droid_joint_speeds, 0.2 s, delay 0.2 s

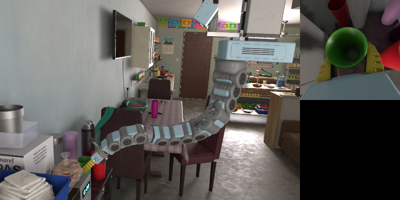R joints -46 10 24 16 21 -20 -151, 834 154 986, 70 2 -71, 4 -100 0, 67. Torso joints 577. Base. Camera 394 1240 1629, 10 -97 -22, -99 -11 5

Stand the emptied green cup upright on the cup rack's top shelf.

[-0.07, 0.04, -0.09, -0.16, -0.15, 0.17, -0.06, 0.50, 0.000, 0.000, 0.000, 0.00]
